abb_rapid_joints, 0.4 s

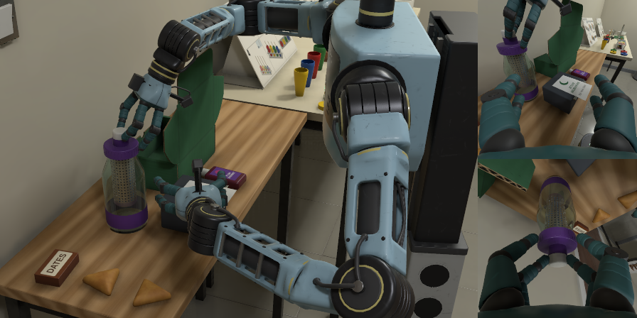R joints 80 40 -82 112 -117 71 136, 521 -53 217, 45 27 -85, -47 88 3, 54, tips 19 -35 131, 19 36 131, -19 21 129, -19 -19 128. L joints -7 55 -24 124 -64 34 -167, 379 65 168, 28 -94 -21, -96 -28 0, 108, tips 19 62 131, 19 -62 131, -19 -62 131, -19 62 131. Torso joints 751. Base. Camera 220 1139 827, 5 -88 -48, -100 -7 2
T_ROB_R: MoveAbsJ [80.3,39.8,-81.8,111.8,-117.0,70.9,136.1], vmax, fine, tool0;
T_ROB_R: g_MoveTo 54.5;
T_ROB_R: Set_thumb [18.7,-35.1,130.9];
T_ROB_R: Set_index [18.6,35.5,130.9];
T_ROB_R: Set_middle [-18.6,20.5,128.9];
T_ROB_R: Set_ring [-18.6,-19.5,128.3];
T_ROB_L: MoveAbsJ [-7.3,55.3,-24.0,124.2,-63.5,33.5,-167.0], vmax, fine, tool0;
T_ROB_L: g_MoveTo 108.2;
T_ROB_L: Set_thumb [18.8,62.1,130.9];
T_ROB_L: Set_index [18.6,-62.3,131.2];
T_ROB_L: Set_middle [-18.6,-62.3,131.0];
T_ROB_L: Set_ring [-18.6,62.3,130.6];
Set_torso [751.0];
Set_base [0.0,0.0,0.0];

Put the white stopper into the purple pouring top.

T_ROB_R: MoveAbsJ [80.7,39.6,-81.6,111.7,-116.5,71.4,136.1], vmax, fine, tool0;
T_ROB_R: g_MoveTo 54.1;
T_ROB_R: Set_thumb [18.7,-34.7,130.9];
T_ROB_R: Set_middle [-18.6,21.3,129.2];
T_ROB_R: Set_ring [-18.6,-18.8,128.6];
T_ROB_L: MoveAbsJ [-7.6,55.4,-23.9,124.5,-63.5,33.4,-167.2], vmax, fine, tool0;
T_ROB_L: g_MoveTo 108.3;
T_ROB_L: Set_index [18.6,-62.4,131.6];
T_ROB_L: Set_middle [-18.6,-63.0,131.6];
T_ROB_L: Set_ring [-18.6,62.4,130.6];
Set_base [-0.1,0.1,0.0];
